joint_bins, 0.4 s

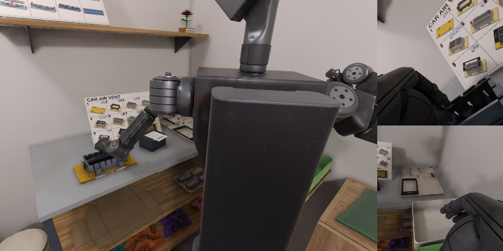R joints -40 68 65 140 106 -73 35, 325 -269 359, -11 51 -85, 98 18 -2, 81, tips 13 -10 103, 18 89 104, 3 90 105, -11 90 102, -24 88 86. L joints 78 10 142 104 26 -69 -130, 360 589 65, 34 47 -81, -48 -66 -58, 1, tips 13 -31 105, 20 -44 106, 5 -46 105, -8 -35 52, -18 -34 47. Torso joints 785. Base. Camera -432 115 578, 92 6 -40, 8 -100 4

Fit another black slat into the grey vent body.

128 128 128 128 128 128 128 255 128 128 128 128 128 128 128 128 128 128 128 128 128 128 128 139 127 120 139 108 134 136 23 128 132 128 128 125 128 128 125 128 128 128 128 128 128 128 128 128 128 128
